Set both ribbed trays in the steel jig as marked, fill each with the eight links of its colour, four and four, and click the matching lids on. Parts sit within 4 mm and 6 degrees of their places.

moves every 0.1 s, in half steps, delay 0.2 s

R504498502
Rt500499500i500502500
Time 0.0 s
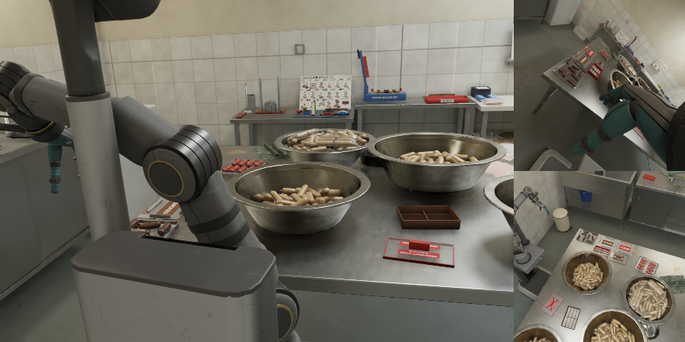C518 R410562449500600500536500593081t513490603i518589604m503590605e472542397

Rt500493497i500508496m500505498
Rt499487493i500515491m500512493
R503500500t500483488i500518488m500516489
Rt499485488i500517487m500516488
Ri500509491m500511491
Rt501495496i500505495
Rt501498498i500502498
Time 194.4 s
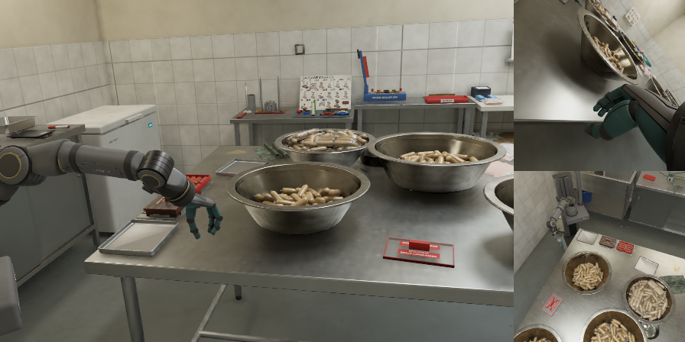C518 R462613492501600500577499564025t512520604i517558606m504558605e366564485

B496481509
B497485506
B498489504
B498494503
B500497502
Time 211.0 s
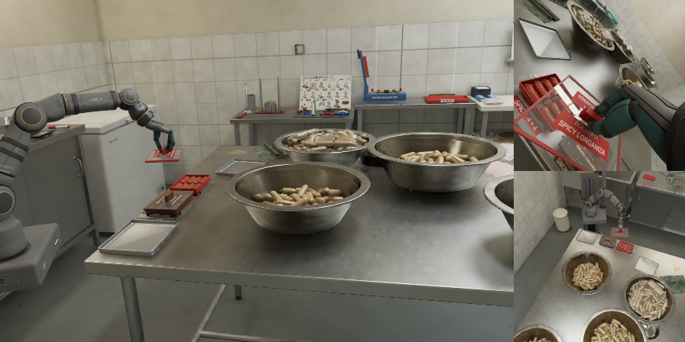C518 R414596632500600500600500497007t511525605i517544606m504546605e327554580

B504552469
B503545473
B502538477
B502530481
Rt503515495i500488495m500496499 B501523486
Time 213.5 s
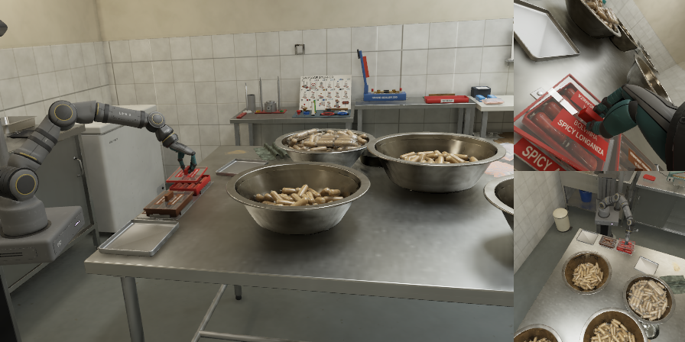C518 R428622651500600500597500478007t513524605i519543606m504545605e333559619

R513514491501518502500
R511528492501518502500
R505532494
R500532497
R500528497m500497499
R500524497
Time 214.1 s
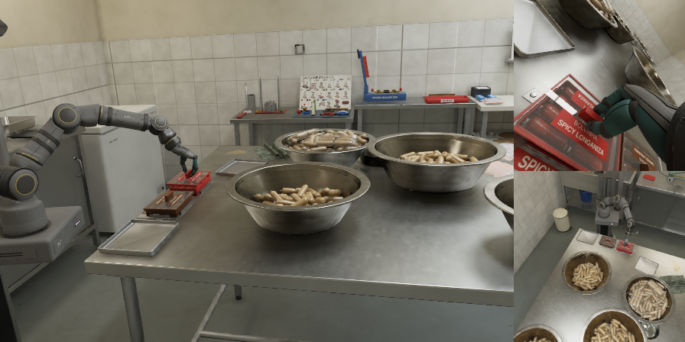C518 R429626650499600501595501469007t513524605i519543606m504545605e335563621

R500522497
R500524497
R500530497
R500530497t501516496i498490496m500495498
R500528497498500501500
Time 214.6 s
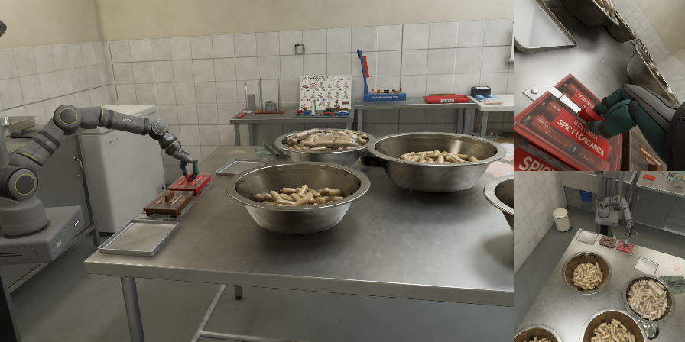C518 R429630650500600501595500469007t513524605i519543606m504545605e335564622

R500520497
R500510497
R500500497
R500494497
R500492497
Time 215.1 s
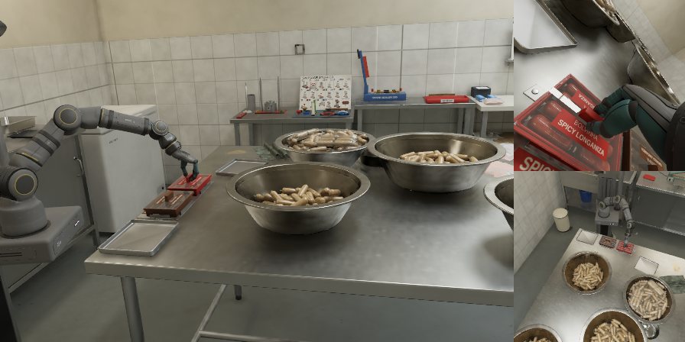C518 R429630650500600501595500469007t512525605i518543606m504545605e335564621

hold
hold
hold
hold
hold
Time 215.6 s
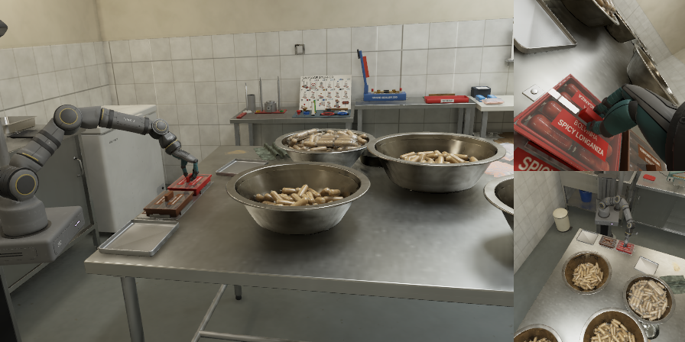C518 R429629650500600500595500469007t512525605i518544606m504545606e335563621

R499498498
Rt502512497i499492497m500496498
R499500498t501504499i500497499m500499499
Rt500499500i500501500m500501500
Rt500499500i500501500
Rt500498500i500502500m500502500
Rt500498500i500502500m500503500
Rt500495499i500507499m500507499
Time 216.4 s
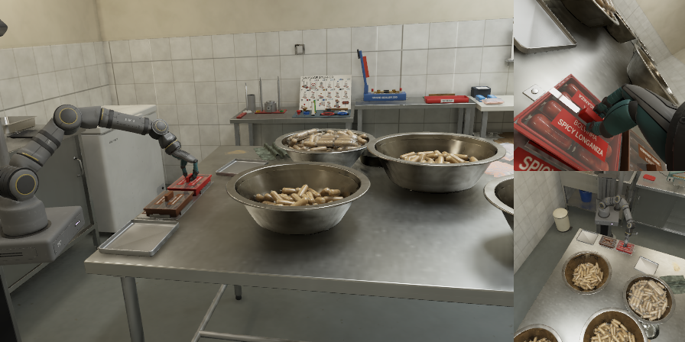C518 R429630650500600501595500469011t512523605i518545606m504547606e335563621

Rt501494500i500513500m500511500
Rt501497500i500511500m500509500
Rt501501500i500507500
hold
hold
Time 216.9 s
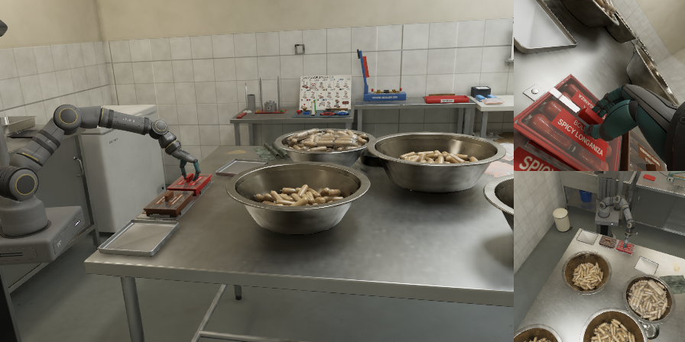C518 R429629650500600500595500469026t512518605i518556606m503556605e335563621

R499494498
R498474497t500501500
R494450499
R482428503
R473420507
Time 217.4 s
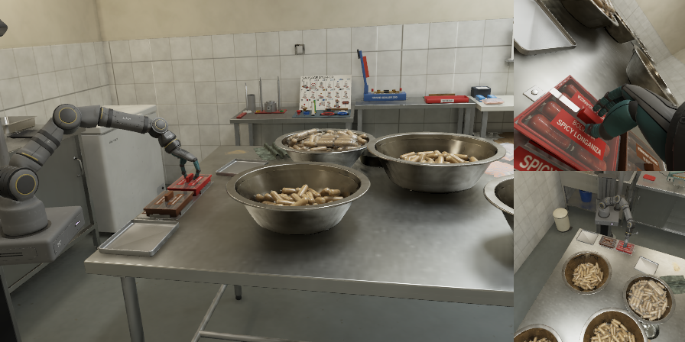C518 R429627650500600501595500469026t513520605i518558606m503558606e334563621

R469430507
R475448506
R484472501
hold
hold
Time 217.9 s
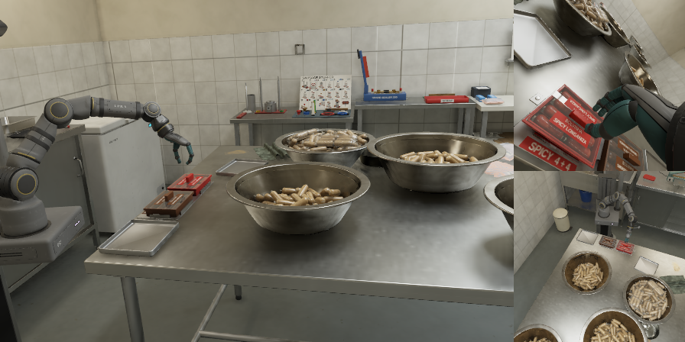C518 R424613651500600501595500469025t513520605i518558606m503558606e330557618

hold
R482490495t500498500i500502500m500502500
R461480493t500493500i500508500m500507500
R442468490t500487500i500513500m500513500
R432464489t500483500i500517500m500516500
R428464487t500481500i500518500m500518500
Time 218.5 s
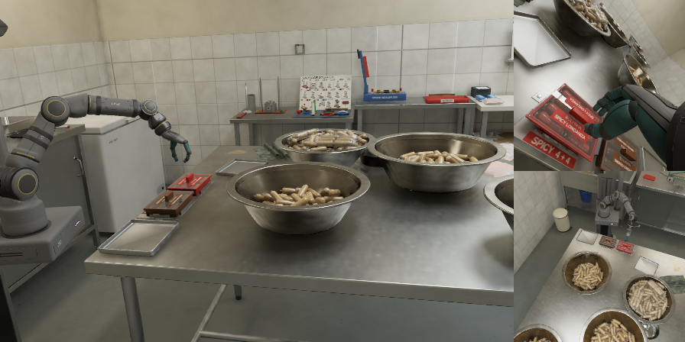C518 R420611651500600501595500469029t513519605i518560606m503560606e327554617

R426464488t500481499i499516500m500518500
R428464487t500485498i499511499m500515499
R429464489i500508498
R442470490
R455476492
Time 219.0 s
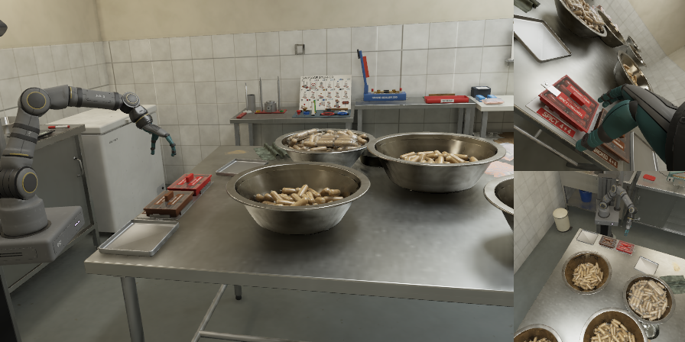C518 R404603649500600501595500469080t513493604i518585605m503586606e315545608

R475486496
hold
hold
hold
hold
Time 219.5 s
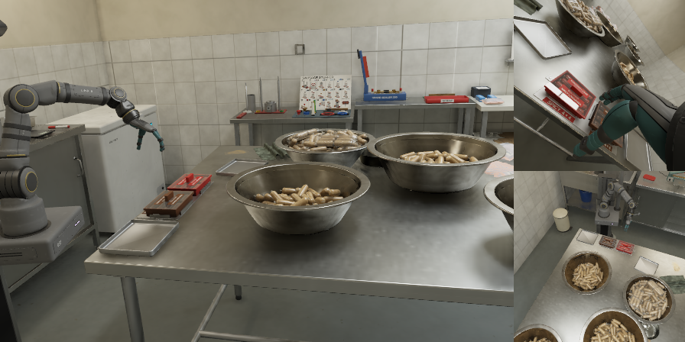C518 R395598648500600501595500469081t513489603i518589604m503590605e311541601

hold
hold
hold
hold
hold
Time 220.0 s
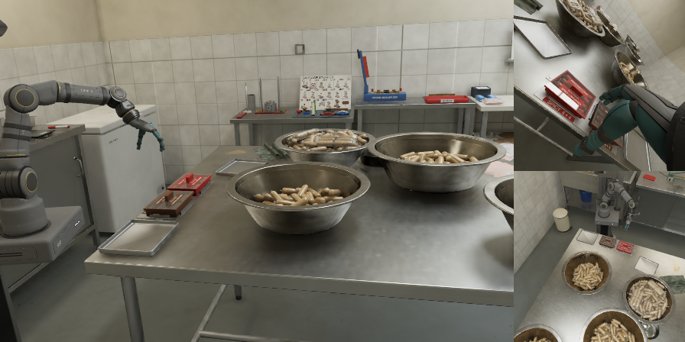C518 R395598648500600500595500469081t513489603i518589604m503590605e311541601

hold
hold
hold
hold
hold
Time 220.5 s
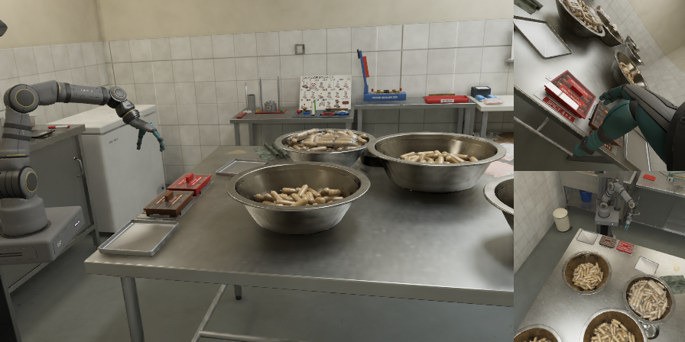C518 R395598648500600500595500469081t513489603i518589604m503590605e311541601

done
